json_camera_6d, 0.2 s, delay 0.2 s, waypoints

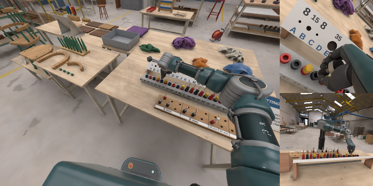R 173 -126 728, 0 61 80, 46 -71 54, 11, tips 15 32 124, 24 59 126, 7 58 125, -10 43 56, -22 42 51. Base. Camera 614, 0 -61 -79
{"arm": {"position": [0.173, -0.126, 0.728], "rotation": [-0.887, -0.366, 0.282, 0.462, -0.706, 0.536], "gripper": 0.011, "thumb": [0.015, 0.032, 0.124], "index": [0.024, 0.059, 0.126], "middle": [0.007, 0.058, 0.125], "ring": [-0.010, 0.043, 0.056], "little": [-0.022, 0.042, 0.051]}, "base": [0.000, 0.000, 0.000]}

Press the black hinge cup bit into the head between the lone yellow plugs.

{"arm": {"position": [0.173, -0.123, 0.731], "rotation": [-0.887, -0.367, 0.281, 0.462, -0.708, 0.534], "gripper": 0.000, "thumb": [0.018, 0.055, 0.117], "index": [0.021, 0.046, 0.121], "middle": [0.006, 0.047, 0.120], "ring": [-0.010, 0.044, 0.056], "little": [-0.021, 0.042, 0.051]}, "base": [0.000, 0.000, 0.000]}
